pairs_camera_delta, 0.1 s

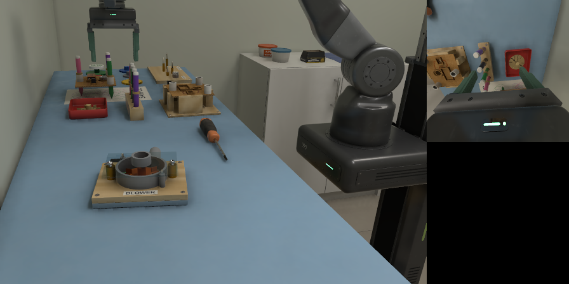R -257 -224 1019, -4 92 38, -96 7 -27, 96. Base. Camera 1172, 3 -92 -38

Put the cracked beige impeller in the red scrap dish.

position x=+12 y=-6 z=-4 rotation rx=+0.0 ry=+0.1 rz=-0.4 grip=+14 | base forward=+0 left=+0 turn_left=+0.0
